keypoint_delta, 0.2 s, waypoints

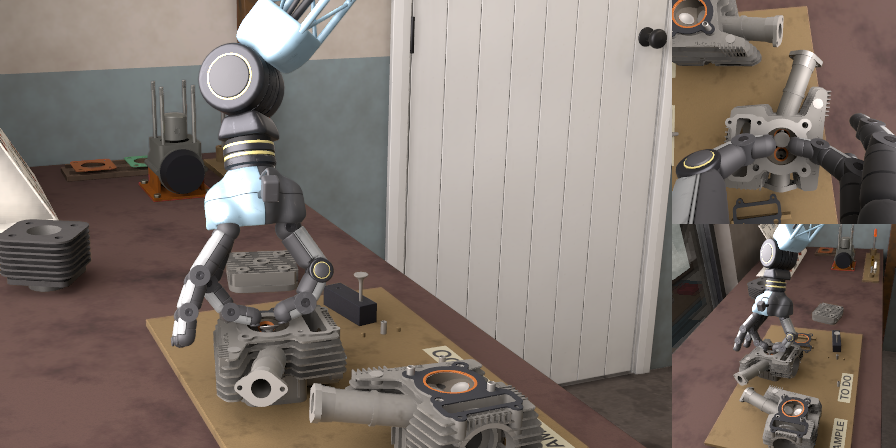R -75 445 1087, 12 91 -40, -97 2 -24, 14, tips 0 -22 158, 30 94 176, 0 15 160, -30 95 176. Camera 540, 0 29 96, 100 -1 0

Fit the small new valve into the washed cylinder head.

R500499500507500502492501498t500498500i500509495m500505500r500509495
